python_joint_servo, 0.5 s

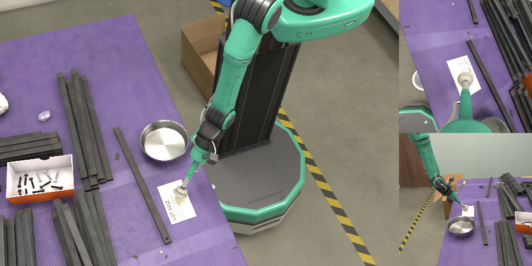R joints 59 57 31 81 2 -24 134, 342 -467 27, 29 -50 -82, -31 -86 41, 40. Torso joints 876. Camera 924 -725 1286, -50 26 -83, 37 93 6
arm.servo_j([1.022, 0.997, 0.537, 1.414, 0.029, -0.425, 2.341])
arm.gripper.move(0.040)
torso.move(0.876)

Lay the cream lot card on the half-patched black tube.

arm.servo_j([1.021, 1.000, 0.537, 1.412, 0.027, -0.427, 2.346])
